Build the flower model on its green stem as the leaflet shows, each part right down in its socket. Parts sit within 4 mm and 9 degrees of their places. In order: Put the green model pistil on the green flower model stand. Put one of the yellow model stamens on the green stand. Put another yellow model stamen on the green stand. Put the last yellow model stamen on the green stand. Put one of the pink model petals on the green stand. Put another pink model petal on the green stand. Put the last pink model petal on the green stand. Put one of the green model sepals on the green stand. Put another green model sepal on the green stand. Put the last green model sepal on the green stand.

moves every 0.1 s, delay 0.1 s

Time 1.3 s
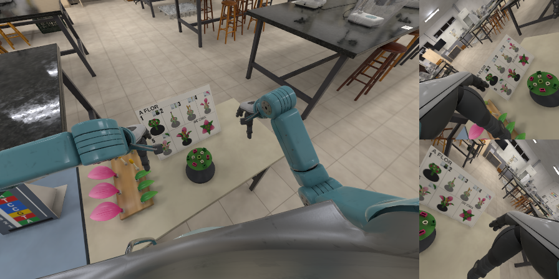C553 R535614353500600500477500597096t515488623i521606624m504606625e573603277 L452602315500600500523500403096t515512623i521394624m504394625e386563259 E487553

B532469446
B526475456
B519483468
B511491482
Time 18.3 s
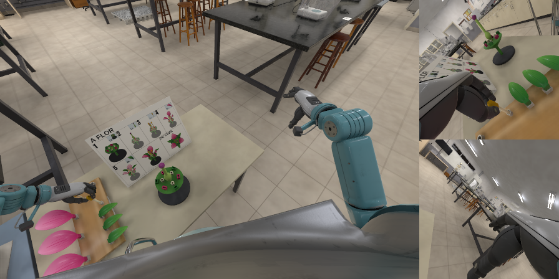C553 R574597356498588547495452588096t515488623i521606624m504606625e595603252 L375664297503600502423503436011t515469624i521442626m504445626e376570236 E487553

Lt500490498i499506498m500500499
Lt500491498
Lt500495499i500504499
L500498500t501494499m500502499
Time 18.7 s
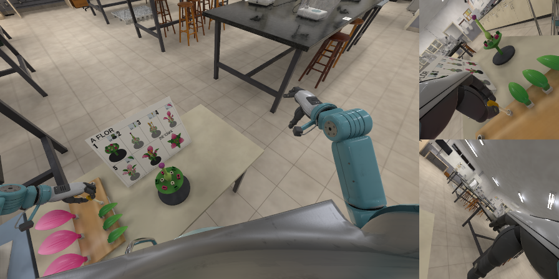C553 R574597356498588547495452588096t515488623i521606624m504606625e595603252 L375664297503600502423503436009t515468624i521443625m504445625e376570236 E487553

L500494500t501493499i500505499
L500487500t501493498
L500480500t501492498i499506498m500503499
L504474500i499507498
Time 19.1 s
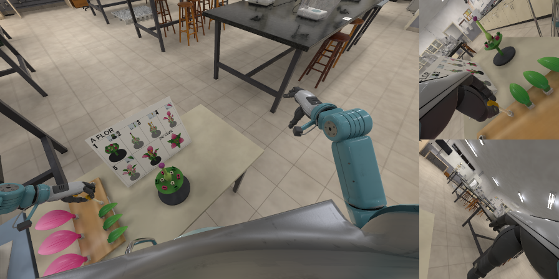C553 R574597356498588547495452588096t515488623i521606624m504606625e595603252 L375662297503600502423503436009t515468624i521443626m504445625e375568235 E487553

L511471501499502499500
L525470502498504498500t501492498
L541471504497506497500t501491498
L554472505497508497500
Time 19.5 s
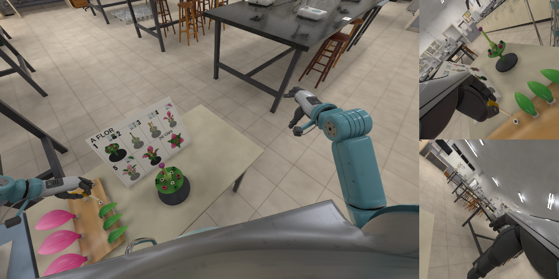C553 R574597356498588548495452588096t515488623i521606624m504606625e595603252 L383649297504600500421503439008t515468624i521444626m504445625e370558230 E487553

L560474507497509497500t501489497i500508497m500503498
L563476508497509498500
L564477508498509499500
L564475507499510500500e503495520
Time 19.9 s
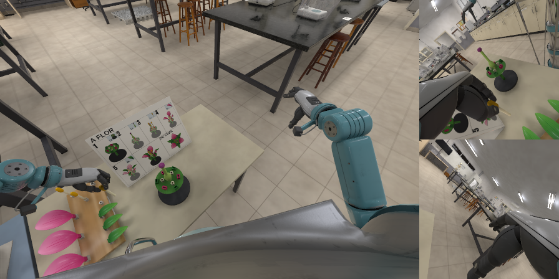C553 R574597356498588547495452588096t515488623i521606624m504606625e595603252 L408638300506600495414503450008t515468624i522444626m504445625e370555233 E487553

L564474504500510500500e504495523
L564474502501509500500e506496525
L564475500502509500500
L563477501503509501500
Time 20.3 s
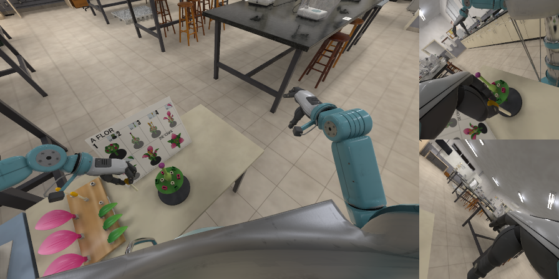C553 R574597356498588547495453588096t515488623i521606624m504606625e595603252 L431629301505600495408503461008t515467624i522444626m504446625e372554241 E487553

L563483505504509501500
L554493511503508500500
L539504517502506500500e523508535
L521516518502504500500
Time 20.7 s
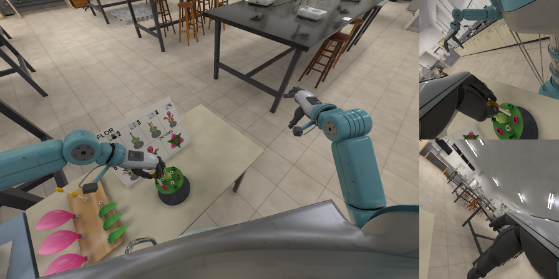C553 R574597356498588547495453588096t515488623i521606624m504606625e595603252 L458622305503600500403503474008t515467624i522444626m504446625e381556259 E487553

L505524515
L497524509
L497518504
L499510500
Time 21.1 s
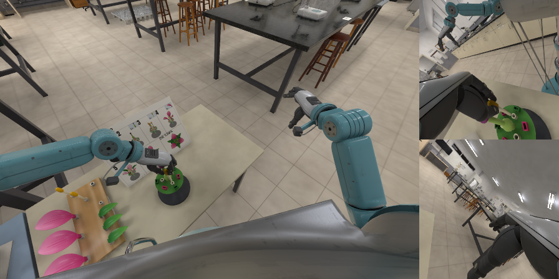C553 R574597356498588547495453588096t515488623i521606624m504606625e595603252 L461630310503600501403503477008t515467624i522444626m504446625e385560262 E487553

L500504500
hold
hold
Lt502489497i498508497m501502500
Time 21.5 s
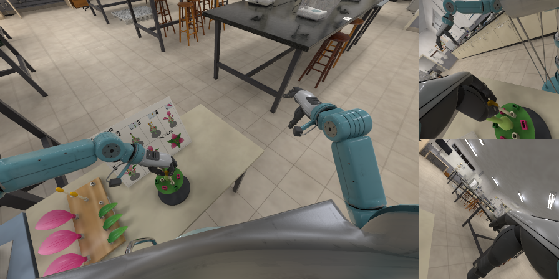C553 R574597356498588547495452588096t515488623i521606624m504606625e595603252 L461633310503600501403503477008t515467624i522444626m504446625e385562262 E487553

hold
L500500500499500500500
L500501500498500500500
L501502501497500500500
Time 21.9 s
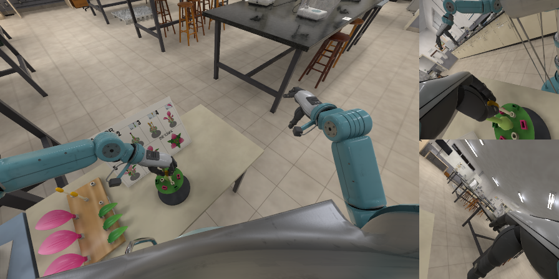C553 R574597356498588547495452588096t515488623i521606624m504606625e595603252 L461633310503600500403503477008t515468624i521444626m504445626e385562262 E487553

L501504500
L501507500499500500500
L500510500
L500511500
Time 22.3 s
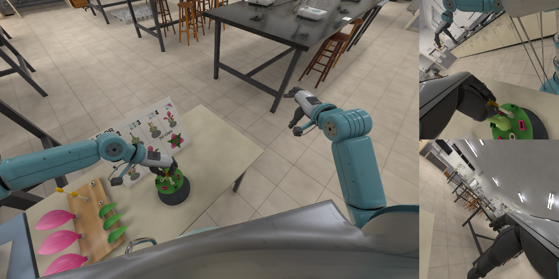C553 R574597356498588547495452588096t515488623i521606624m504606625e595603252 L461635310503600498403502477008t515468624i521444626m505445626e387563263 E487553

L500510500
hold
hold
hold
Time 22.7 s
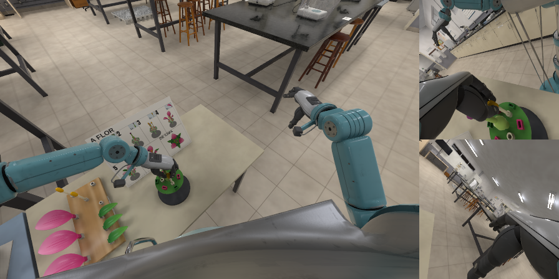C553 R574597356498588548495452588096t515488623i521606624m504606625e595603252 L461638310503600498403502477008t515468624i521444626m505445626e387565263 E487553

Lt502492498i500506498
Lt501497499i500502499m500501500
Lt500501500i500499500m500499500
Lm500498500
Lt500502500i500498500m500497500
Lt500502500i500498500m500497500
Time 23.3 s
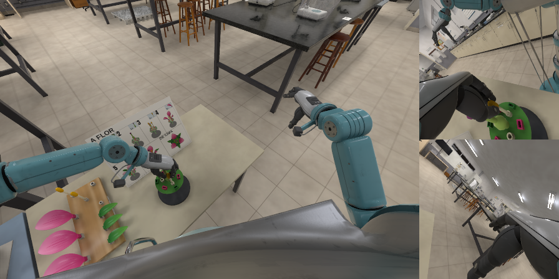C553 R574597356498588547495452588096t515488623i521606624m504606625e595603252 L461638310503600498403502477012t515470625i521442626m504443626e387565263 E487553

Lt500506500i500493500m500493500
Lt500507500i500490500m500489500
Lt500504500
Lt500501500
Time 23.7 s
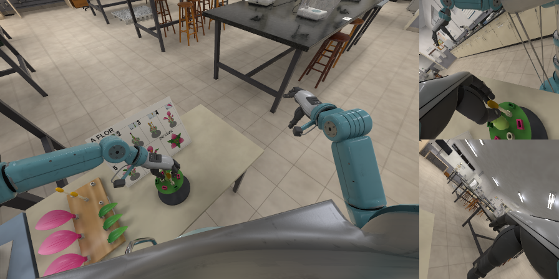C553 R574597356498588547495452588096t515488623i521606624m504606625e595603252 L461638310503600498403502477028t515476625i521433626m504433626e387565263 E487553

Lt500499500
hold
hold
L499495500
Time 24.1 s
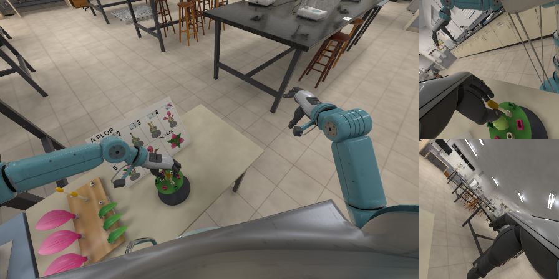C553 R574597356498588547495452588096t515488623i521606624m504606625e595603252 L461638310503600498403502477029t515475625i521431626m504432626e387565263 E487553

L499487500
L498474500e493484501
L496465499499499500500
L488463496499495500500
